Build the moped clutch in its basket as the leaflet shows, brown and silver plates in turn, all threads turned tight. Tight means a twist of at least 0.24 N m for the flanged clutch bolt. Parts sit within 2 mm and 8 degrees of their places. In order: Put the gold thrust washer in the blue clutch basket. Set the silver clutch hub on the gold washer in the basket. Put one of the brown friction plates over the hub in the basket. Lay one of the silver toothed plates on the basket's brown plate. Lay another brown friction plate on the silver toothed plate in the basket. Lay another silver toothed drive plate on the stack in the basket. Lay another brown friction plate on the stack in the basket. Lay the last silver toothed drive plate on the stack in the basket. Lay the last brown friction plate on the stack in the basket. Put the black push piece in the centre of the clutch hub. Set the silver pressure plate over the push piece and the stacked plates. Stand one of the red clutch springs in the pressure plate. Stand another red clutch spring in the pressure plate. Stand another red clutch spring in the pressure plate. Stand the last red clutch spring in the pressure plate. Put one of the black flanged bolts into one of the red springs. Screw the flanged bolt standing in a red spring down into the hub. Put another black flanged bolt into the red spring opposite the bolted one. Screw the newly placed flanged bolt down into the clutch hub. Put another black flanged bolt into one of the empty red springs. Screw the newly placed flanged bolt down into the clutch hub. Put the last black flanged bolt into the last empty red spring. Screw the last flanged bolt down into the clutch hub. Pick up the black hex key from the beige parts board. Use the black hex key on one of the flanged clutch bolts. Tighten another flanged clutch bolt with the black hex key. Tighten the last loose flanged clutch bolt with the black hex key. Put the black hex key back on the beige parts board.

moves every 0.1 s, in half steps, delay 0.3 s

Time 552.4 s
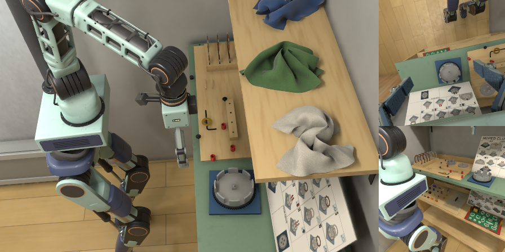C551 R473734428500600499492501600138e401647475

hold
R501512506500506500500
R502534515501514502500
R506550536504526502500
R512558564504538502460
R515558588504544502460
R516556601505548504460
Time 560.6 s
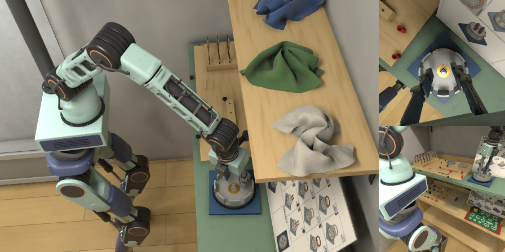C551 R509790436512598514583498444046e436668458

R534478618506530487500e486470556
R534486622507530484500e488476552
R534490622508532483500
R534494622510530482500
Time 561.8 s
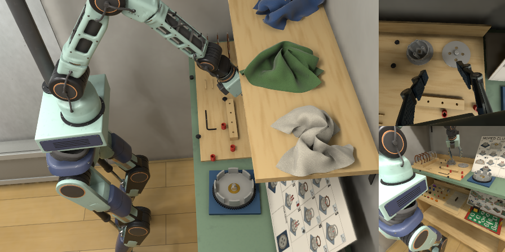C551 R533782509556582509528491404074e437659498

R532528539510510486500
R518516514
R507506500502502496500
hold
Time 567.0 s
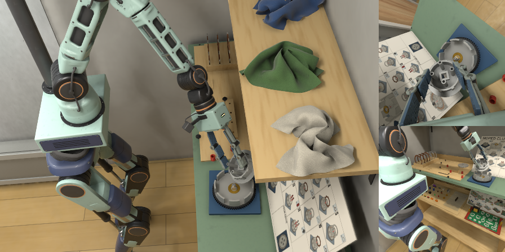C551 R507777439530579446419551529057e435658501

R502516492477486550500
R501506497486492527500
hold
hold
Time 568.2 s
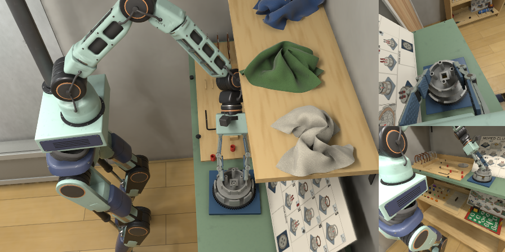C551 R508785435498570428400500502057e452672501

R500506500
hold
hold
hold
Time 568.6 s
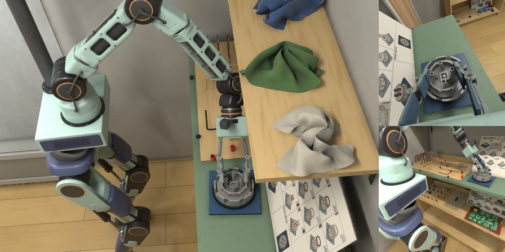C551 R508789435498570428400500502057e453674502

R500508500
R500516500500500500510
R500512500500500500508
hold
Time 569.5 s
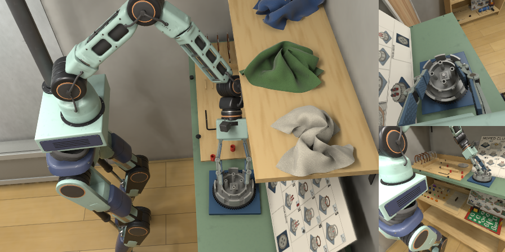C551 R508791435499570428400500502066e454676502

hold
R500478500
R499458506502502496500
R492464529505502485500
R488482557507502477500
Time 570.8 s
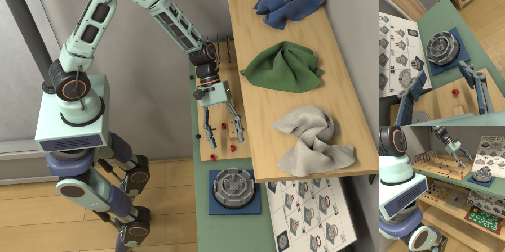C551 R503780472526570433409541508095e431660521

R493464625521510473500
R497466627523510473500
R497468627527510479500
R499470626530512481500
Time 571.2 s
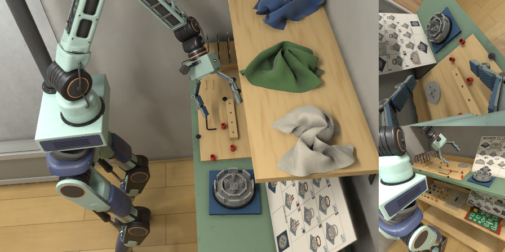C551 R502773500539569439422560518126e421656526

R502474627533514481500
R503478628537516484500
R504486627542518488500
R507492628547520489500
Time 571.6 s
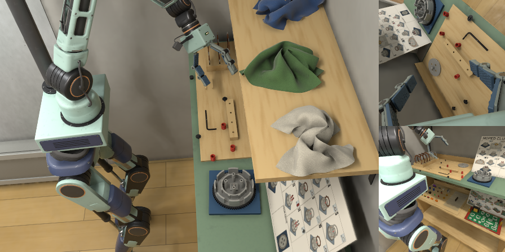C551 R502766527546573450436567538126e415655528

R512504627551524491500
R515516625553528495500
R519534620556532498500
R523550615557538500500
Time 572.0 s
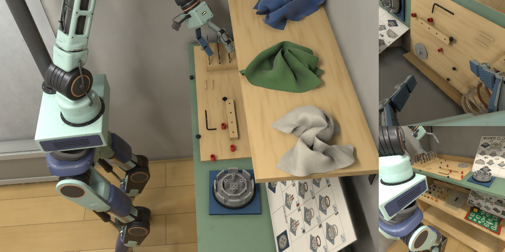C551 R504763556548581468451556567126e416657532

R527566596555542501500
R531574575549540502500
R529568543536532501500
R522552519523522500500
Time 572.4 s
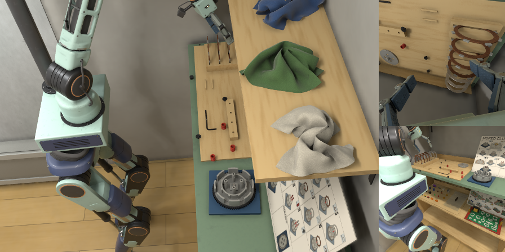C551 R508771581545589490474523594126e423664539

R513528506
R506508499503502498500
hold
hold
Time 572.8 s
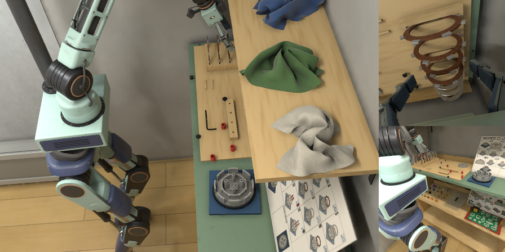C551 R514784590543590501496501600126e428670544

R511520503
R521536503
R524542504
R517532501
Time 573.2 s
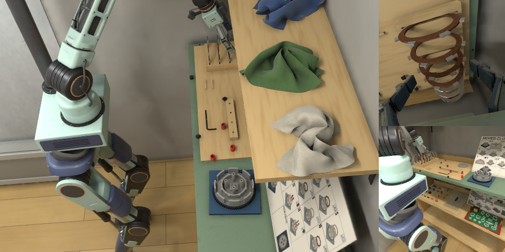C551 R514785590544590502496500600126e429671544

R508518502
R503506501
hold
hold
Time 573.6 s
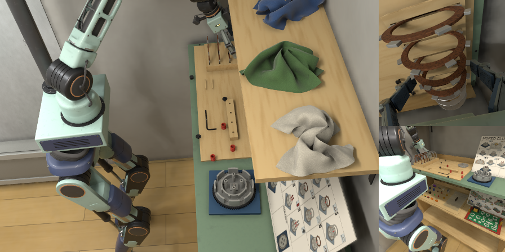C551 R519793590544590501496501600126e433677547

R500500500501500502477
hold
hold
hold
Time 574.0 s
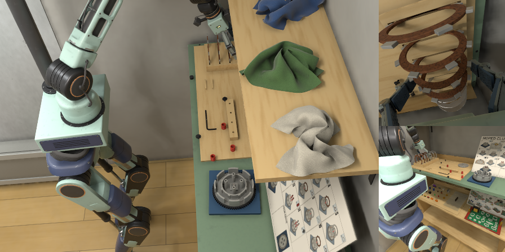C551 R519793590544590502496500600125e433677547

hold
hold
hold
hold
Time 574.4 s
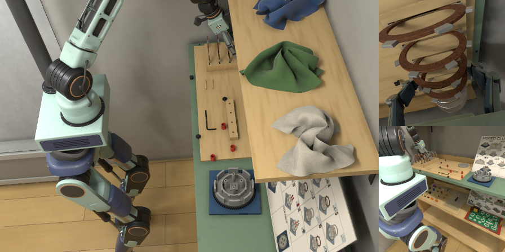C551 R519793590543590502496500600109e433677546

R500474500
R499450498499500498500
R499442491493500500500
R501448478484500501500
R505446452468500499500
R503442422454500498500
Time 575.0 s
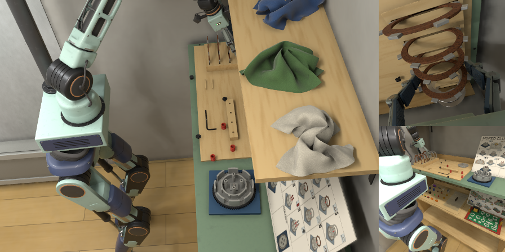C551 R519786590544590501496501600109e431673544

R501444400446500496500
R500450387443500496500
R497458382442500498500
R492466378444500502500
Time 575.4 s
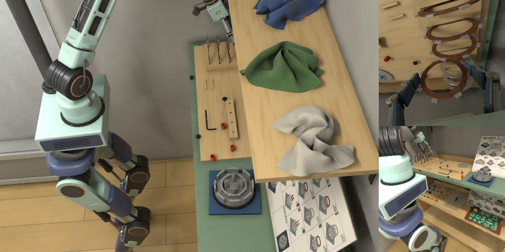C551 R519774577544587478495526596109e427671545

R491476376448500504500
R490482374449502506500
R488488373453502508500
R486492372457500510500
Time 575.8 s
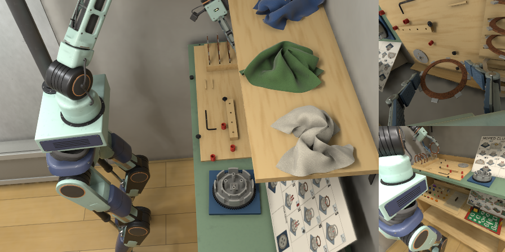C551 R517766552544572446494562578109e424670547

R485496370460500516500
R486500372465502520500
R487506371469502522500
R487510371474502526500
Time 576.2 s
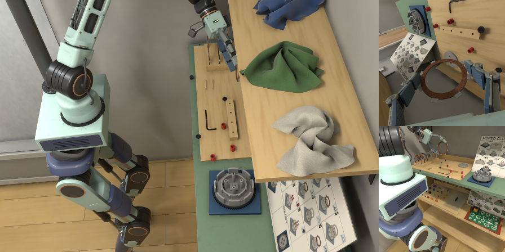C551 R513763524539554425488583554109e425671547

R488514373479500530500
R488518373481500533500
R490520372484500538500
R494524374489498542500
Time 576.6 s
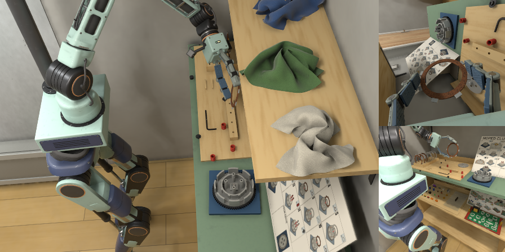C551 R510765496529543414472589535109e431672543

R495530376493494549500
R498536376494492558500
R503544380496488569500
R507552387498482577500
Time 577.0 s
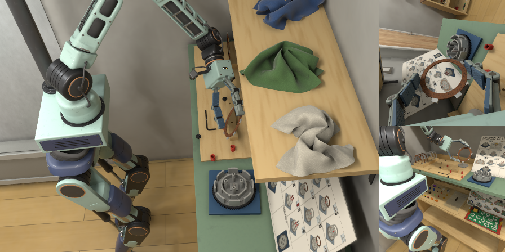C551 R507769469517541410445580526109e440674534

R508560403499476581500
R508562426497474578500
R507556458496478561500
R505546482497486540500
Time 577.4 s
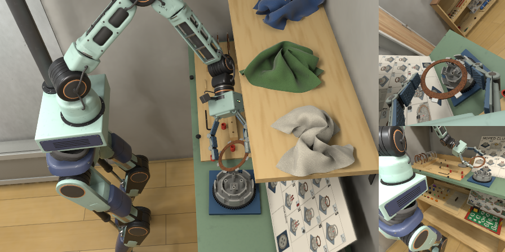C551 R507780443503545411410540517109e454681520

R501524497497492518500
hold
hold
R500500500502500499500
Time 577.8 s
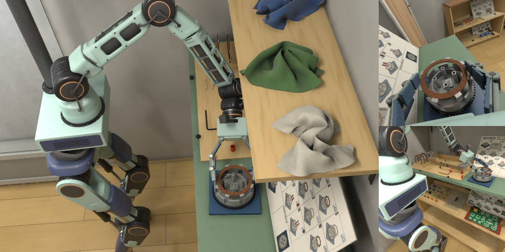C551 R508791434497543410400501504109e462690516

hold
hold
R499508503
R499518503500502500500
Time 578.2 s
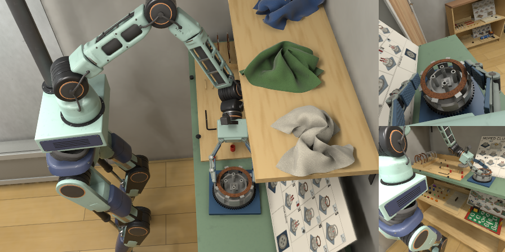C551 R508791434498543410400500503109e462690516

R498514501
hold
hold
R498500501501500502500
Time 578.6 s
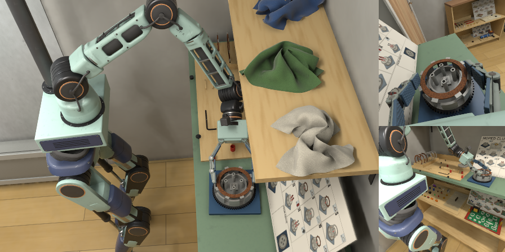C551 R508794435497543410400500504109e463692516

hold
hold
hold
R498502501500500500515
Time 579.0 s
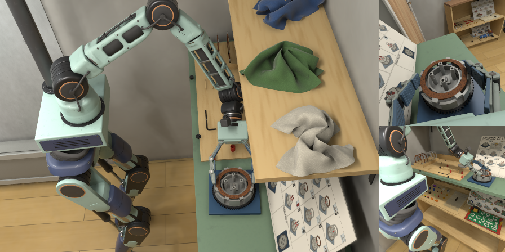C551 R508794435497544410400500504109e462691516

hold
R500500500
hold
hold
hold
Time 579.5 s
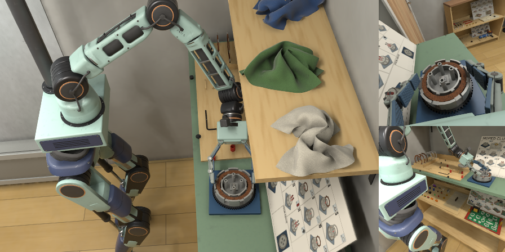C551 R507794435496544410400500504123e463691516

hold
hold
R500478500
R499456503502498499500
R501450516510496489500
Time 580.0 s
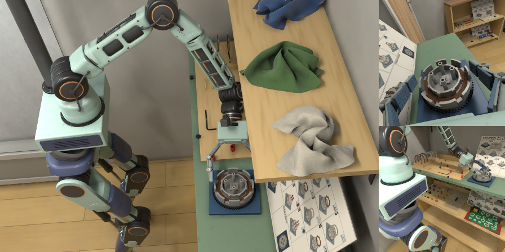C551 R508794435497544410400500504124e462691516

R501458535518496477500
R499458567526496467500
R500456594531496459500
R499456612533498458500
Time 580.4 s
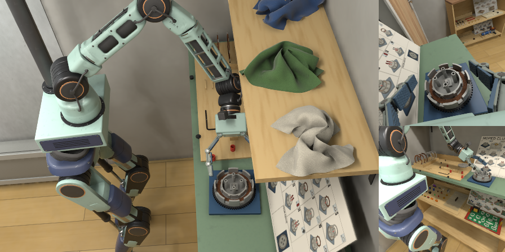C551 R508784439503550413400509502124e455679515

R498458617532500461500
R497458620530502462500
R496458618532506464500
R496462621531508466500
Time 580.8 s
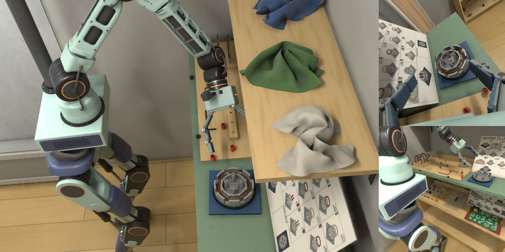C551 R508775462523564427408539504124e436662517

R497464623532508468500
R497466623531510471500
R497466623533512474500
R498470624534512476500
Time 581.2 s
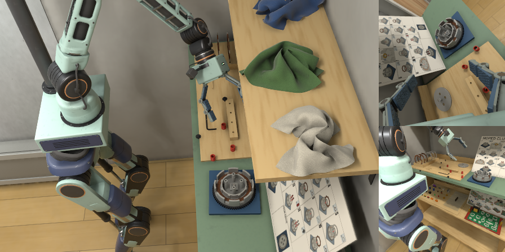C551 R508766488539571441422559520124e421653517

R498474624536514478500
R499480623537514479500
R501484625539516483500
R499492626539518487500
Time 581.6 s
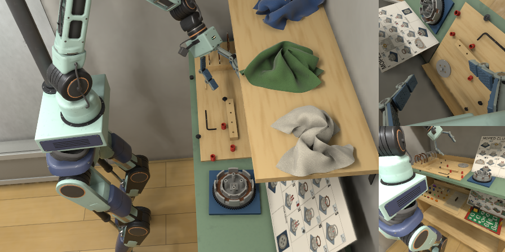C551 R508759515549575455438566543124e413650517

R502498624539518487500
R505508624540520489500
R508516625541522493500
R513528622543524497500
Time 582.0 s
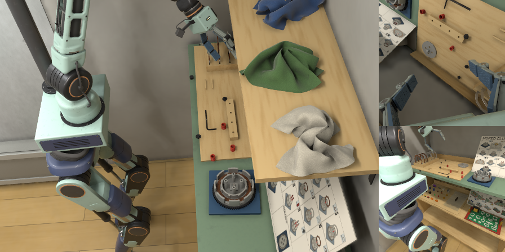C551 R509757542553579471453557568124e412651522

R515540618543524497500
R520554610542526499500
R526566602540526501500
R534580585539526502500
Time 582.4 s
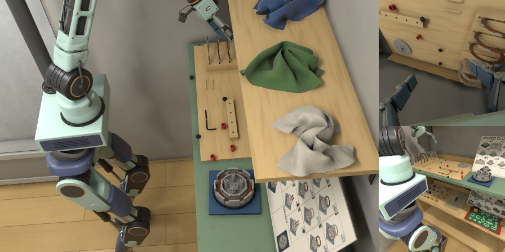C551 R512763569553583486471534589124e418657531

R537584566533524500500
R534572540526520500500
R526552519516512499500
R517528504
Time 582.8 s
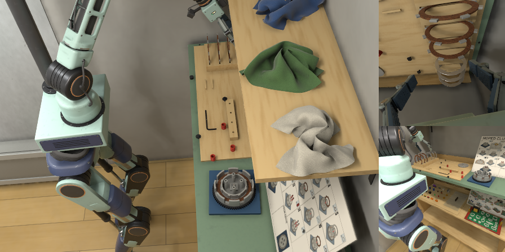C551 R519779588551586499490507599124e427669543

hold
hold
hold
R513518499
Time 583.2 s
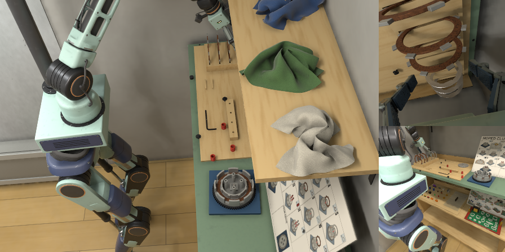C551 R523786591552586502496500600124e431674546

R524534501
R527540502
R522530501
R510518501502500499500
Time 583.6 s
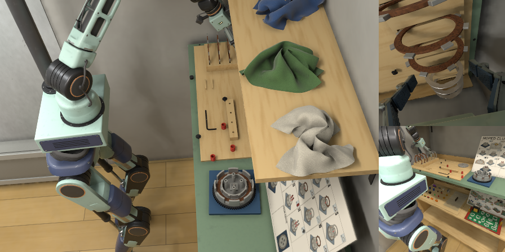C551 R525790590552586502496501600124e433677547

R503506501
hold
hold
R500500500500500500476
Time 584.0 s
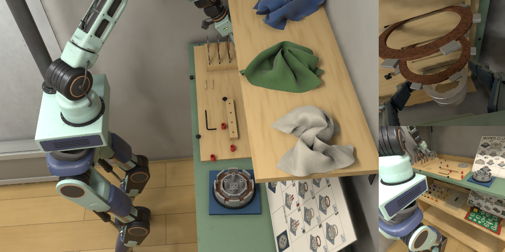C551 R528794591552586502496500600124e436681548

hold
hold
hold
hold
hold
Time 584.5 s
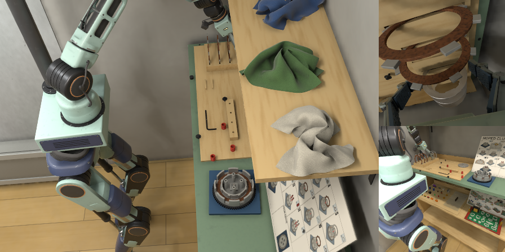C551 R528794591552585502496500600112e435680548

hold
hold
R500474500
R499448498498500501500
R496430490493500500500
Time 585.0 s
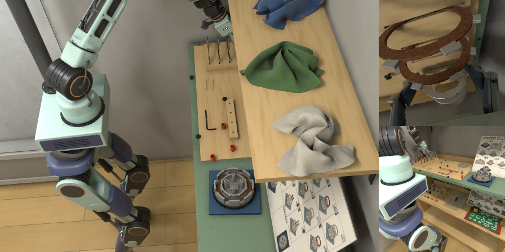C551 R528794591552585502496500600105e435680548

R493430478483502499500
R484426451471504495500
R471422424459504488500
R463430403453504485500
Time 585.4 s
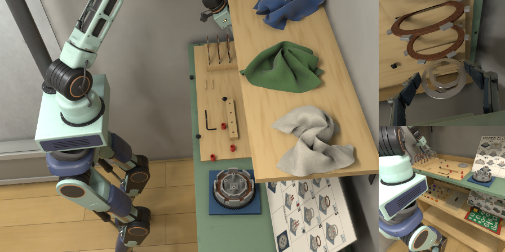C551 R527781588552585497496506600105e432674545

R462442391450506484500
R463456384450506484500
R462464380449504487500
R462474375450504491500
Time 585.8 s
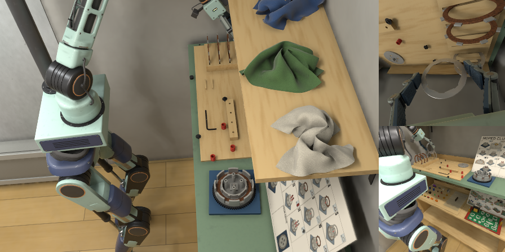C551 R520766569559575470500537593105e419667546

R464484371452506495500
R467494372455506500500
R469500371458508505500
R472506369461508513500
